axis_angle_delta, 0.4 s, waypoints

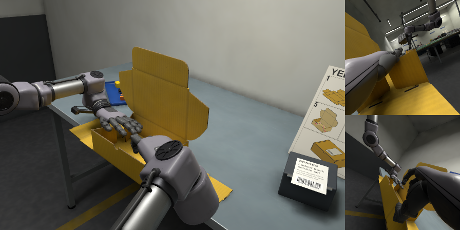R 364 -141 910, 25 60 -76, 29 71 64, 33, tips 15 13 111, 24 79 112, 5 43 74, -11 40 66, -27 38 59. L 443 81 814, -24 -59 -77, -4 80 -60, 28, tips 54 -104 74, 30 -141 100, 5 -153 102, -20 -144 98, -44 -123 84. Base. Camera 21 -539 1317, 66 59 -47, 68 -73 4

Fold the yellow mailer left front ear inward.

right position: -0.2 -0.1 0.0; rotation: -0.21 0.71 0.67 0.2; gripper: 3.4; thumb: 0.0 0.0 0.0; index: 0.0 0.0 0.0; middle: 0.0 0.0 0.0; ring: 0.0 0.1 0.0; little: 0.0 0.0 0.0
left position: -1.0 -0.1 -1.3; rotation: -0.08 1.00 0.00 4.1; gripper: 2.8; thumb: 0.2 0.1 0.0; index: 0.0 -0.3 -0.4; middle: 0.0 0.0 0.0; ring: 0.0 0.0 0.0; little: 0.1 0.4 0.5
base: 0.0 0.0 0.0
